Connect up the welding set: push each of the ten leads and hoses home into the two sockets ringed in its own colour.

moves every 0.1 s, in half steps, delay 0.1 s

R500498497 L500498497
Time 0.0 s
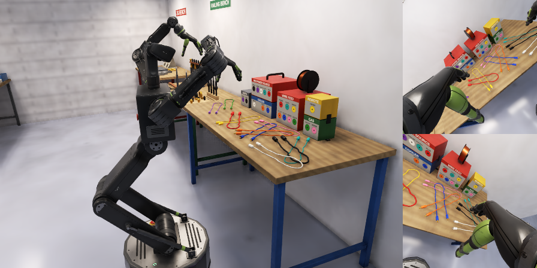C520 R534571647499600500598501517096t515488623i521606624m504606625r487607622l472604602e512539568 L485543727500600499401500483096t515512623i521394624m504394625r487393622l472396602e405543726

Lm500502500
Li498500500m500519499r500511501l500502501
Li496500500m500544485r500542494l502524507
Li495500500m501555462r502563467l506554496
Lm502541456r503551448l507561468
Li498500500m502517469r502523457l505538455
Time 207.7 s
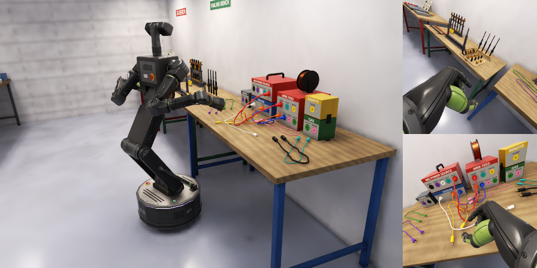C520 R525623708502558582600499498019t515524624i515571625m507543574r490540566l478539560e426613683 L381624875581557489487500401019t514477624i515429625m506457574r490460566l479461559e343620787

B492443480
B491440479
B490437478
B490435477
B490434477
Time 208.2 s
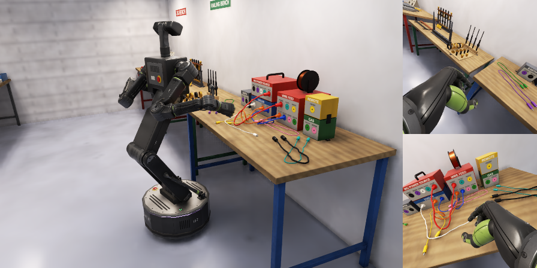C520 R537623672509558581600499490019t515524624i515571625m507543574r490540566l478539560e436613656 L407624850580557483479500402019t514477624i515429625m506457574r490460566l479461559e361620766

B490433477
B489432476
B489432476
B490433476
B490434476
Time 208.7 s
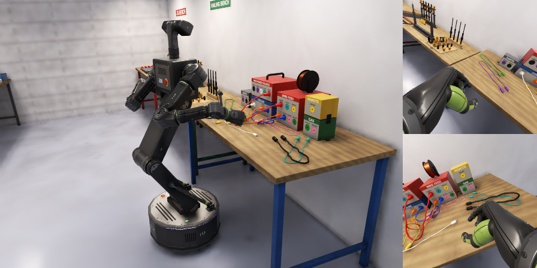C520 R547623630516557580598499481019t515524624i515571625m507543574r490540566l478539560e445613623 L434624819578557476471500404019t514477624i515429625m506457574r490460566l479461559e381620739

B490436477
B490438478
B491440479
B492443480
B492446481
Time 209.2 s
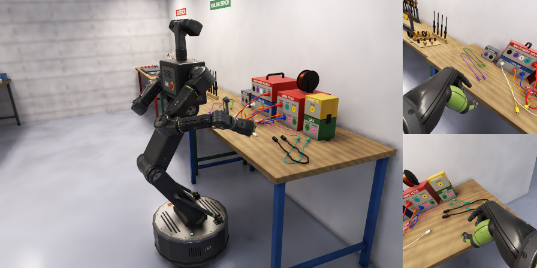C520 R553623590523557579596499473019t515524624i515571625m507543574r490540566l478539560e451613592 L456624788576557470463500407019t514477624i515429625m506457574r490460566l479461559e397620713

B492450483
B493455484
B494460486
B495465487
B496470489
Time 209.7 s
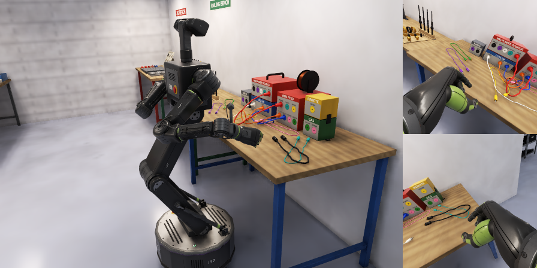C520 R555623560527557577594499467019t515524624i515571625m507543574r490540566l478539560e454613568 L471624764574557465457500410019t514477624i515429625m506457574r490460566l479461559e407620692

B497475491
B498481494
B498487496
B499493497
hold
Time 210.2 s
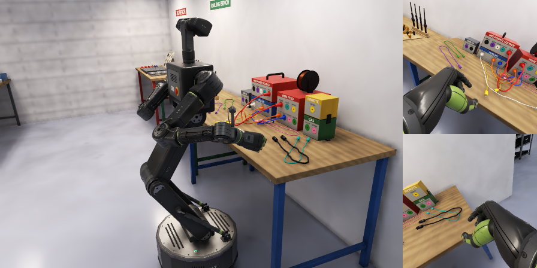C520 R556623548529557577594499465019t515524624i515571625m507543574r490540566l478539560e454613556 L477624753573558463455500411019t514477624i515429625m506457574r490460566l479461559e412620682

hold
hold
hold
hold
L516496505
